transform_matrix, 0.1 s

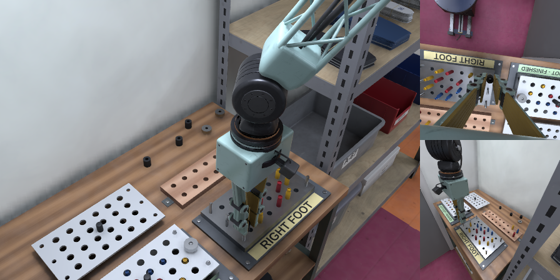R 578 572 947, 0 0 -100, -20 98 0, 18. Base. Camera 153 949 1688, 61 -41 -68, -54 -84 1
matrix: -0.979 -0.202 0.000 0.578 -0.202 0.979 0.001 0.572 0.000 0.001 -1.000 0.947; gripper: 0.018
base: 0.000 0.000 0.000

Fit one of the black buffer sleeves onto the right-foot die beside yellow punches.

matrix: -0.979 -0.202 0.001 0.579 -0.202 0.979 0.002 0.572 -0.002 0.002 -1.000 0.934; gripper: 0.015
